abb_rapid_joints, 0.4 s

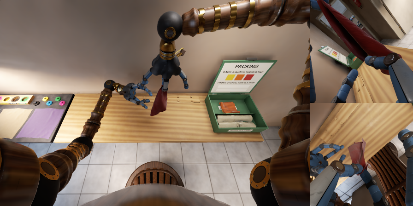R joints 35 109 -91 124 -75 79 87, 520 -47 409, 0 0 -100, -100 0 0, 0, tips 0 -10 176, 115 0 177, 0 9 175, -115 0 177. L joints 48 27 -59 84 -70 96 -173, 582 42 230, -31 -95 -6, -95 31 -1, 30, tips 0 25 179, 145 0 159, 0 -25 179, -146 0 158. Torso joints 460. Base. Head 0 56. Camera 108 0 872, 56 0 -83, 0 -100 0
T_ROB_R: MoveAbsJ [35.4,109.2,-91.0,123.7,-74.7,78.5,86.7], vmax, fine, tool0;
T_ROB_R: g_MoveTo 0.0;
T_ROB_R: Set_thumb [0.0,-9.5,175.7];
T_ROB_R: Set_index [114.9,0.0,177.2];
T_ROB_R: Set_middle [0.0,8.8,174.7];
T_ROB_R: Set_ring [-115.2,0.1,177.1];
T_ROB_L: MoveAbsJ [47.5,27.2,-59.3,84.5,-69.5,96.2,-172.5], vmax, fine, tool0;
T_ROB_L: g_MoveTo 29.7;
T_ROB_L: Set_thumb [0.0,24.8,178.8];
T_ROB_L: Set_index [144.7,0.0,158.8];
T_ROB_L: Set_middle [0.1,-24.5,179.1];
T_ROB_L: Set_ring [-145.7,-0.1,157.8];
Set_torso [459.7];
Set_base [0.0,0.0,0.0];
Set_head [-0.1,56.0];

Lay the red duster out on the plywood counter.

T_ROB_R: Set_thumb [0.0,3.8,167.1];
T_ROB_R: Set_index [115.0,0.0,177.1];
T_ROB_R: Set_middle [0.1,-10.8,161.1];
T_ROB_R: Set_ring [-115.9,0.0,176.5];
T_ROB_L: MoveAbsJ [47.6,26.2,-59.7,85.7,-70.2,95.6,-172.0], vmax, fine, tool0;
T_ROB_L: Set_thumb [0.0,24.9,178.8];
T_ROB_L: Set_index [146.3,0.0,157.3];
T_ROB_L: Set_middle [0.1,-24.8,179.3];
T_ROB_L: Set_ring [-145.5,-0.1,157.5];
